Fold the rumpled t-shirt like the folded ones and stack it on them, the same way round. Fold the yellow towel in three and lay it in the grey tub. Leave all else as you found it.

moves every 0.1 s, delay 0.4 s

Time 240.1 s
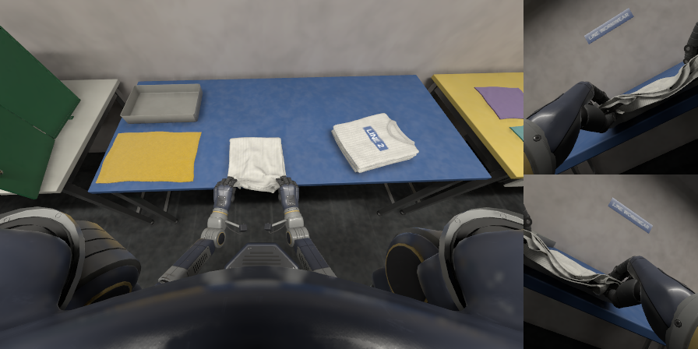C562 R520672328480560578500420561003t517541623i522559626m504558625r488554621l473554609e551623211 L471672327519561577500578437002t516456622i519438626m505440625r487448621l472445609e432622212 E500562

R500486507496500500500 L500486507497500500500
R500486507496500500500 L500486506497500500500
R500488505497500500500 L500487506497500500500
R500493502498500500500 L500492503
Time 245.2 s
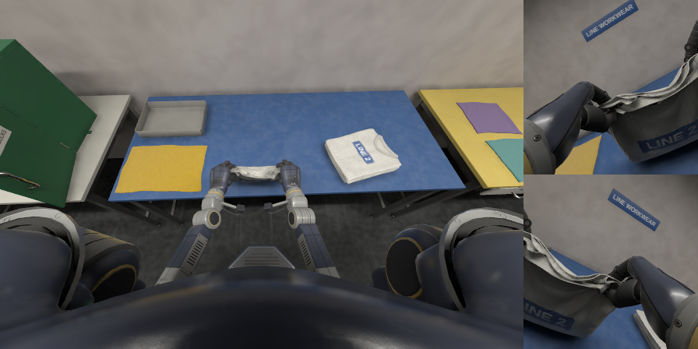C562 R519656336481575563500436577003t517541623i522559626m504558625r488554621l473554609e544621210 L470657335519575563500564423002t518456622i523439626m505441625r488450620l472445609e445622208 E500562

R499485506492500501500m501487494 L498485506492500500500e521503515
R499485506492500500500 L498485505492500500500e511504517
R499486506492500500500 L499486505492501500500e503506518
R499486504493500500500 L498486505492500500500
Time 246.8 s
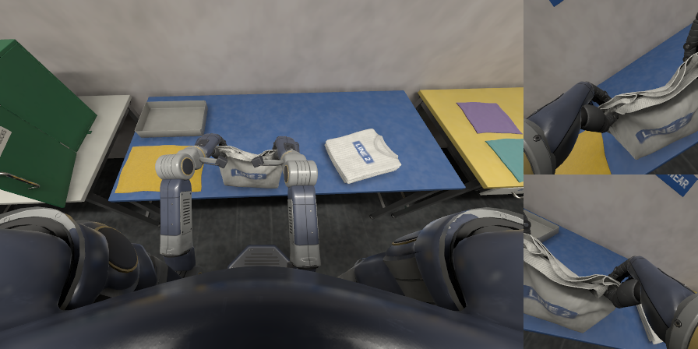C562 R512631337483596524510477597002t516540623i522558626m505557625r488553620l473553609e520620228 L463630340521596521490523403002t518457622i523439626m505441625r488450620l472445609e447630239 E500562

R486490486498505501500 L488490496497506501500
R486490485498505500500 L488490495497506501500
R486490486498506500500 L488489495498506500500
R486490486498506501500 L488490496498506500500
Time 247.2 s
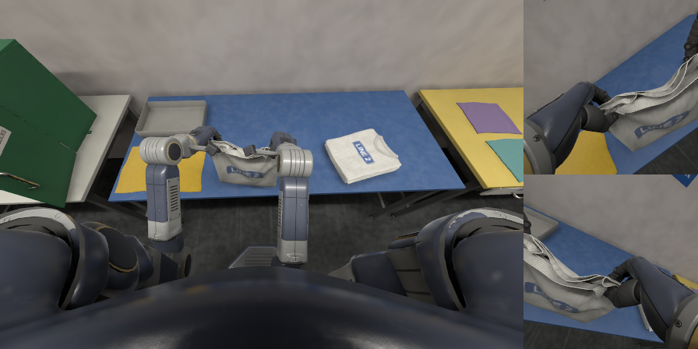C562 R508624333483597518516484597002t516540623i522558626m505557625r488553620l473553609e511615229 L459625339521597513484516403002t519457623i523439626m505441625r488450620l472445609e439629248 E500562

R486490486497505501500 L488490496498505501500
R486490487497505500500 L489490496498505501500
R486491487498506500500 L488490496497505501500
R488491487498505501500e497496496 L489490496497505501500
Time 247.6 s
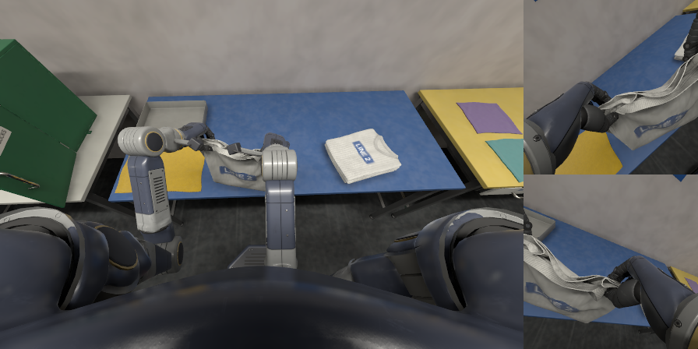C562 R502621328484597517524487596002t516540623i522558626m505557625r488553620l473553609e507610224 L454621338521597508476513404002t519457623i523439626m505441625r488450619l472445609e433627254 E500562

R493494491499503501500e500501500 L494493497499504500500r500501500
Re500500501
hold
Lr500502499
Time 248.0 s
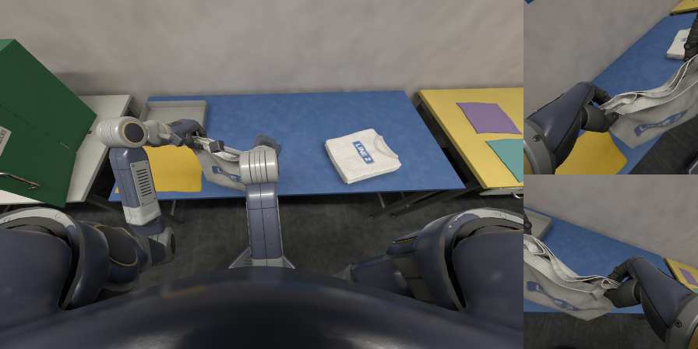C562 R495616322485598515532491594003t516540623i522558626m505557625r488553620l473553609e504606220 L448616336520598502467509406002t519457623i523439626m505442625r488450619l472445609e428625259 E500562

hold
hold
L501499498
R502500498 L502499498
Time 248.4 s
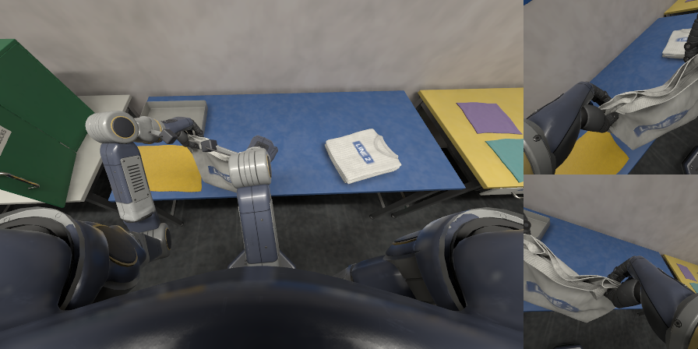C562 R494616321485598515533491594003t516540623i522558626m505557625r488553620l473553609e504606220 L448616336521598501466509406002t519457623i523439626m505442625r488450620l472445609e427624259 E500562

R502500498
hold
hold
hold
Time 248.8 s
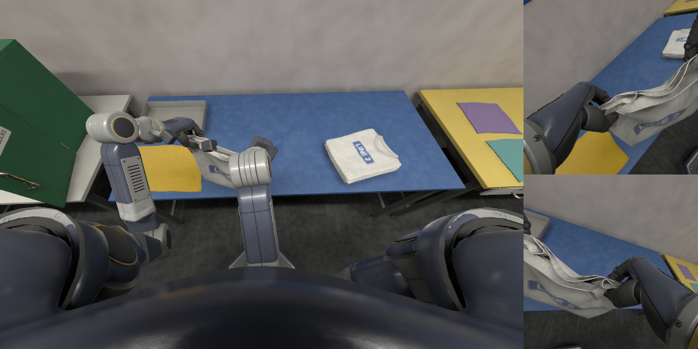C562 R494616321485598515533491594003t516540623i522558626m505557625r488553620l473553609e504606220 L448616336521598502466509406002t519457623i523439626m505442625r488451620l472445609e427624259 E500562

hold
Lr501502500
hold
hold
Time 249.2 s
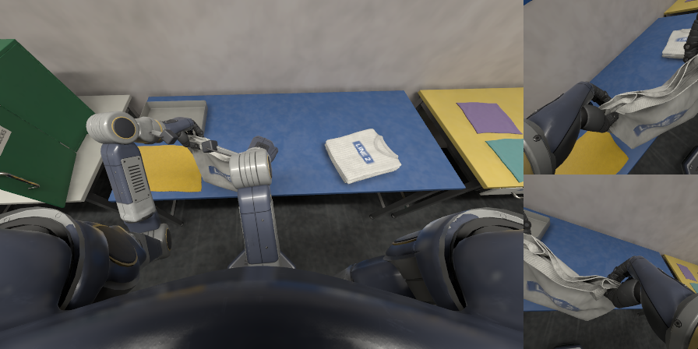C562 R494616321485598515533491594003t516540623i522558626m505557625r488553620l473553609e504606220 L448616336521598502466509406002t519457623i523439626m505442625r488451619l472445609e427624259 E500562

Lr500501500
hold
hold
Re505508508 Lr500499500
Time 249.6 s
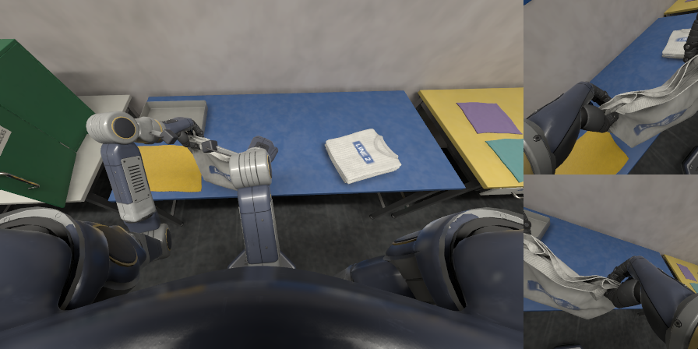C562 R494616321485598515533491594003t516540623i522558626m505557625r488553620l473553609e504606220 L448616336521598502466509406002t519457623i523439626m505442625r488451620l472445609e427624259 E500562

Re511515513
Re510513512
Lr500502499
Lr500503499
hold
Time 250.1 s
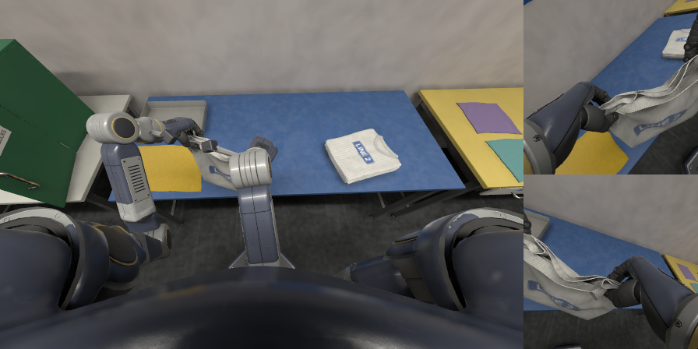C562 R494616321485598515533491594003t516540623i522558626m505557625r488553620l473553609e507609223 L448616336521598502466509406002t519457623i523439626m505442625r488450621l472445609e427624259 E500562

Lr500501500
Lr500499500
hold
B502500496
Lr501502499 B507501488
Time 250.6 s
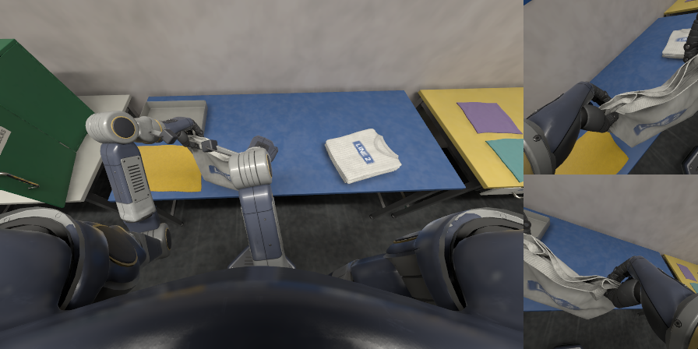C562 R494616321485598515533491594003t516540623i522558626m505557625r488553620l473553609e508611224 L448616336521598502466509406002t519457623i523439626m505442625r488451620l472445609e427624259 E500562

Lr501503499 B512502478
B517502468
R501500502499500500500 B522502460
B527502452
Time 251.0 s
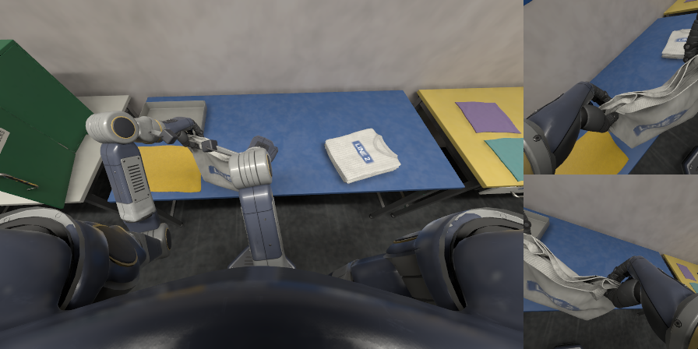C562 R494616322485598515533491594003t515540623i522558626m505557625r488553620l473553609e508611225 L448615336521598502466509406002t519457623i523439626m505442625r488450620l472445609e427624259 E500562

Lr500501500 B531502445
B534502438
Lr499500500 B537503432
Lr500499500 B540503428
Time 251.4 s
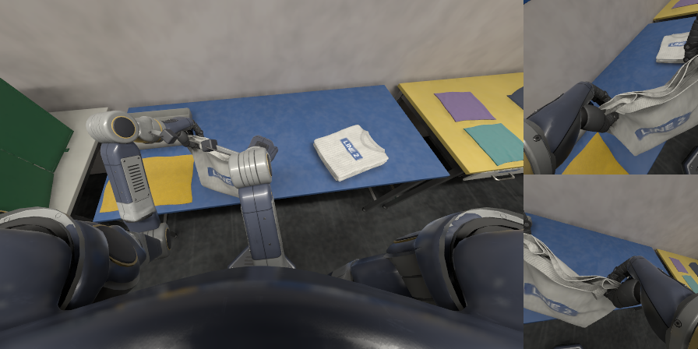C562 R494616321485598514533491594003t515540623i522558626m505557625r488553620l473553609e508611225 L448616336521598502466509406002t519457623i523439626m505442625r488451620l472445609e428624260 E500562

Lr500498500 B541502425
Lr500499500 B542502423
Lr500502499 B543503422
B544503421
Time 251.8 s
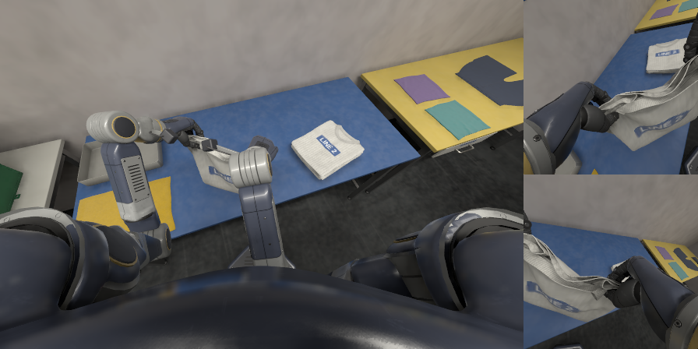C562 R494616321485598514533492594003t515540623i522558626m505557625r488554620l473553609e508611225 L448616336521598502466509406001t520457623i523439626m505442625r488451620l472445609e427624260 E500562

Lr501503499 B543502422
Lr501501500 B541502425
B539502429
B537502434
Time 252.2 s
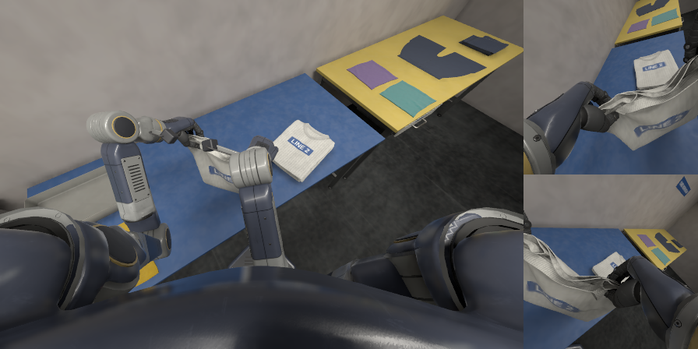C562 R495616321485598514533492594003t514540623i522558626m505557625r488554621l473553609e508611224 L448616336521598501466509406001t520457623i523439626m505442624r488451620l472445609e428624259 E500562

B533503440
B529503446
Rt508541475 B526502453
B522502461
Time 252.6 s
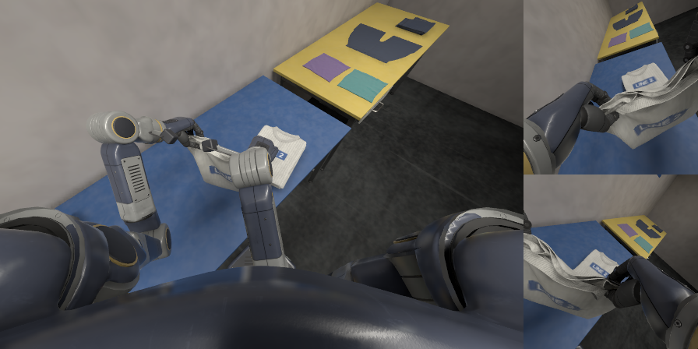C562 R494616321485598514533492594003t514540623i522557626m505558625r488554621l473553609e508611222 L448616335521598501466508406001t521457623i523439626m505443624r489451620l472445609e427624255 E500562

B516502470
B511501479
R501499497 B506500489
hold
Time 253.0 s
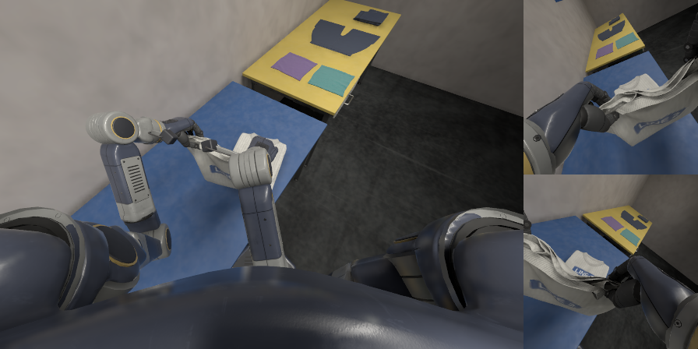C562 R494616320485598514533492594003t513540623i522557626m505558625r488554621l473553609e508611223 L448616335521598501466509406001t521457623i522439626m505443624r489451620l472445609e427624258 E500562

hold
hold
hold
hold
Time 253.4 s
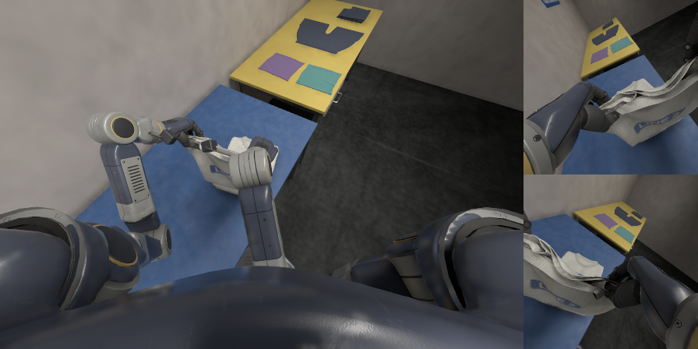C562 R494616320485598514533492594003t513540623i522557626m505558625r488554621l473553609e508611223 L448616335521598501466508406001t521457623i522439626m505443624r489451620l472445609e427624258 E500562

hold
hold
hold
hold
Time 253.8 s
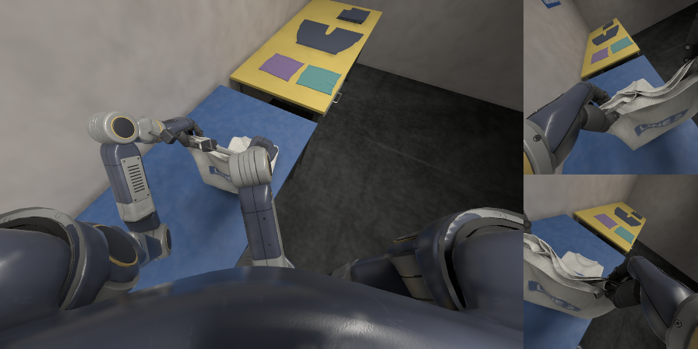C562 R494616321485598514533492594003t513540623i522557626m505558625r488554621l473553609e507611224 L448616336521598501466509406001t521457623i522439626m505443624r489452620l472445609e427624259 E500562

hold
hold
hold
hold
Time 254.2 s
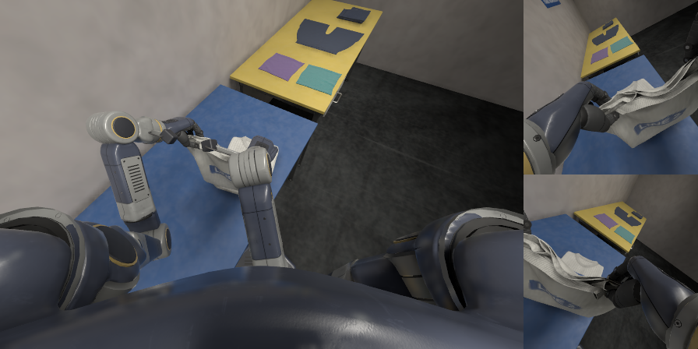C562 R494616321485598514533492594003t513540623i522557626m505558625r488554621l473553609e507611224 L448616335521598502466509406001t521457623i522439626m505443624r489452620l472445609e427624259 E500562

hold
hold
hold
hold
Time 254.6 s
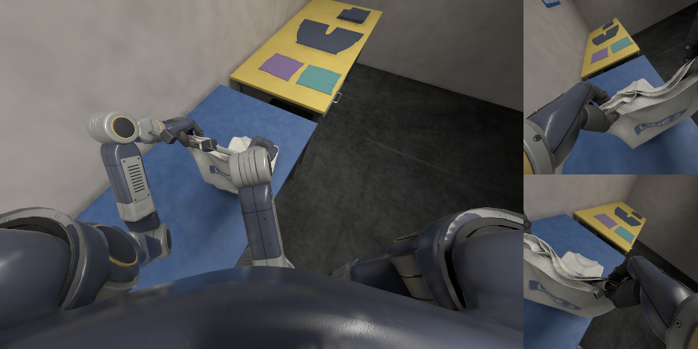C562 R494616321485598514533492594003t513540623i522557626m505558625r488554621l473553609e507611224 L448616335521598501466509406001t521457623i522439626m505443624r489452620l472445609e427624259 E500562

hold
hold
hold
hold
